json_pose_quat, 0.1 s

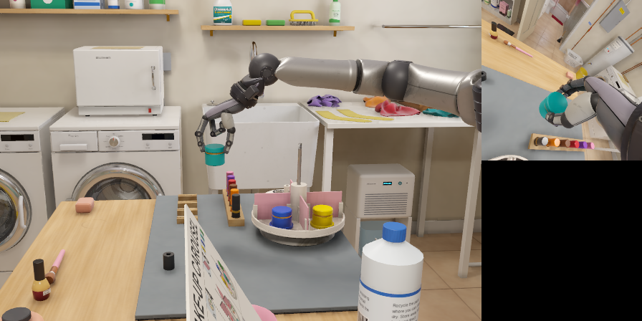R 448 -579 207, 12 13 -98, 77 -64 1, 38, tips 13 15 104, 20 65 106, 5 65 105, -9 36 47. Base. Camera 835 512 486, -37 -89 -26, -93 38 1
{"arm": {"position": [0.448, -0.579, 0.207], "rotation": [0.034, -0.902, -0.422, -0.083], "gripper": 0.038, "thumb": [0.013, 0.015, 0.104], "index": [0.020, 0.065, 0.106], "middle": [0.005, 0.065, 0.105], "ring": [-0.009, 0.036, 0.047]}, "base": [0.000, 0.000, 0.000]}

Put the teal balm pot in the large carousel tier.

{"arm": {"position": [0.380, -0.585, 0.220], "rotation": [0.025, -0.943, -0.322, -0.086], "gripper": 0.023, "thumb": [0.014, 0.025, 0.102], "index": [0.020, 0.059, 0.105], "middle": [0.005, 0.059, 0.104]}}
